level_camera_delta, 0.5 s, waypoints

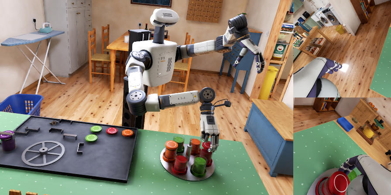R 334 579 808, 0 100 1, 9 1 -100, 50, tips 15 14 124, 24 79 125, 6 80 125, -10 43 56, -22 42 51. L 522 270 1041, 0 100 0, -75 0 66, 96, tips 15 12 123, 21 -106 124, 4 -106 125, -13 -107 122, -28 -104 102. Base. Camera 684, 4 42 91, 100 -9 0

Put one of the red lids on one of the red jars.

R499518499499500500485t501522496i499489498m500488497r500500500l500500500 L500500500 B500500500
